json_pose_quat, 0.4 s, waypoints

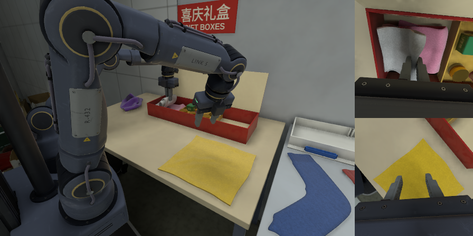R 429 -292 160, 17 38 -91, 91 -41 0, 48. L 632 123 89, -1 0 -100, 18 -98 0, 10. Base. Camera -6 -614 433, 62 65 -44, 72 -70 -3
{"right": {"position": [0.429, -0.292, 0.160], "rotation": [0.117, -0.821, -0.529, -0.181], "gripper": 0.048}, "left": {"position": [0.632, 0.123, 0.089], "rotation": [0.001, -0.996, -0.090, 0.004], "gripper": 0.010}, "base": [0.000, 0.000, 0.000]}

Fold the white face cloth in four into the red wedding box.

{"left": {"position": [0.634, 0.098, 0.072], "rotation": [-0.001, -0.996, -0.091, -0.001], "gripper": 0.006}}
